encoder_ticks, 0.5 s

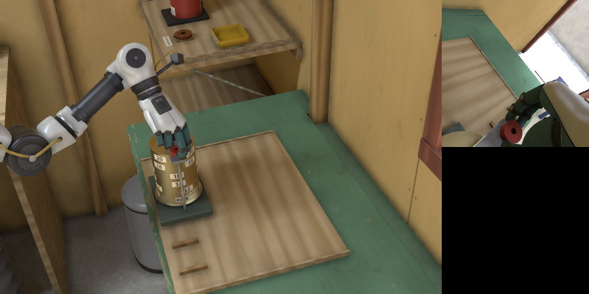R joints 36 10 76 -31 -109 78, 509 -414 1029, 0 0 -100, -9 -100 0, 23, tips 15 27 125, 25 65 126, 6 66 125, -10 41 57, -22 41 52. Torso joints 452. Base. Camera -99 -1299 1820, 51 61 -60, 73 -68 -7
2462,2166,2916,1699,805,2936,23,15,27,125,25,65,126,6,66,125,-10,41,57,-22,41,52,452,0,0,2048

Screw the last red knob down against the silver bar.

2478,2163,2887,1691,789,2967,28,15,25,124,25,68,126,6,68,125,-10,41,59,-21,40,53,452,0,0,2048
